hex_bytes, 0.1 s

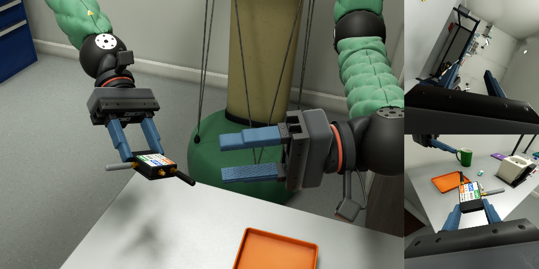R -97 429 533, 39 44 -81, -76 -33 -55, 49. L 37 345 417, -99 10 -5, -8 -97 -23, 60. Camera 552, 0 59 81, 100 0 0

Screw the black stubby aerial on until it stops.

81479886270E794903A51800800801800800800737
